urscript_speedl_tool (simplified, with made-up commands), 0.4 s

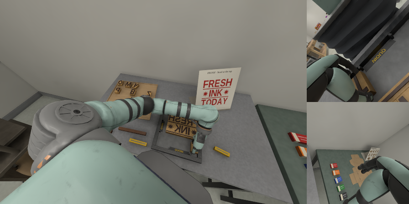R 473 14 63, 0 100 0, 97 0 25, 81, tips 13 -10 103, 18 89 104, 3 90 105. L 194 567 146, 0 100 0, 29 0 96, 29, tips 13 -10 104, 14 -67 105, 6 -37 53. Base. Head 35 50. Camera 1473, -2 78 62, 100 2 0

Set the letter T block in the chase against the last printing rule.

right: speedl(in_tool([0.000, 0.000, 0.000, 0.00, 0.00, 0.00]), a=5)
right: rq_move(0)
right: set_thumb([0.000, 0.000, 0.000])
right: set_index([0.000, 0.000, 0.000])
right: set_middle([0.000, 0.000, 0.000])
left: speedl(in_tool([0.000, 0.000, 0.000, 0.00, 0.00, 0.00]), a=5)
left: rq_move(135)
left: set_thumb([-0.003, 0.056, 0.006])
left: set_index([-0.004, -0.058, 0.008])
left: set_middle([0.000, 0.001, 0.006])
set_base([0.000, 0.000, 0.000])
set_head([0.00, 0.00])
